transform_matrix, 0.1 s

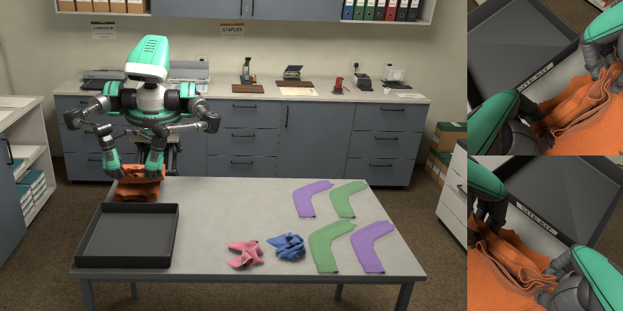R 572 -66 131, -48 15 -86, 88 15 -46, 3, tips 16 39 124, 20 57 126, 4 57 125, -13 50 122, -27 52 109. L 572 60 130, -48 -15 -87, -88 16 46, 2, tips 14 -40 123, 19 -57 125, 4 -56 126, -12 -51 122, -28 -52 109. Base. Camera 2177 364 1012, -90 4 -44, 3 100 3
right matrix: -0.065 0.875 -0.480 0.572 0.977 0.155 0.149 -0.066 0.205 -0.459 -0.865 0.131; gripper: 0.003; thumb: 0.016 0.039 0.124; index: 0.020 0.057 0.126; middle: 0.004 0.057 0.125; ring: -0.013 0.050 0.122; little: -0.027 0.052 0.109
left matrix: -0.072 -0.876 -0.478 0.572 -0.976 0.161 -0.148 0.060 0.206 0.455 -0.866 0.130; gripper: 0.002; thumb: 0.014 -0.040 0.123; index: 0.019 -0.057 0.125; middle: 0.004 -0.056 0.126; ring: -0.012 -0.051 0.122; little: -0.028 -0.052 0.109
base: 0.000 0.000 0.000

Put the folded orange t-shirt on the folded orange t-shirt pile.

right matrix: -0.060 0.864 -0.500 0.578 0.978 0.152 0.144 -0.068 0.200 -0.480 -0.854 0.122; gripper: 0.000; thumb: 0.019 0.069 0.110; index: 0.020 0.039 0.118; middle: 0.005 0.049 0.121; ring: -0.013 0.051 0.122
left matrix: -0.067 -0.863 -0.501 0.578 -0.977 0.158 -0.141 0.059 0.200 0.480 -0.854 0.121; gripper: 0.000; thumb: 0.018 -0.067 0.110; index: 0.020 -0.042 0.118; middle: 0.004 -0.046 0.121
